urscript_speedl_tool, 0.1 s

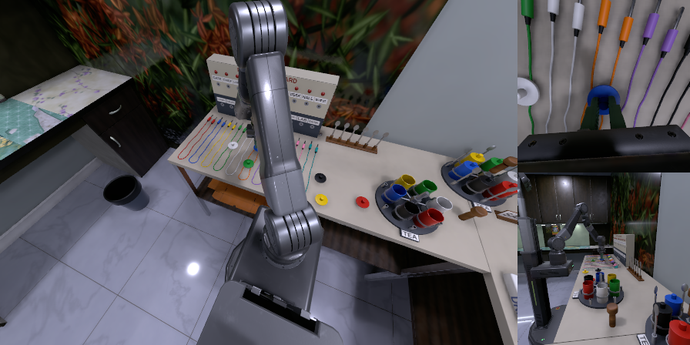R 1 658 624, 0 100 0, 100 0 -6, 14. Base. Camera 699, 0 82 57, 100 0 0

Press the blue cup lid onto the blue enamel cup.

speedl(in_tool([-0.055, 0.124, -0.079, 0.00, 0.00, 0.00]), a=5)
rq_move(235)
set_base([0.000, 0.000, 0.00])
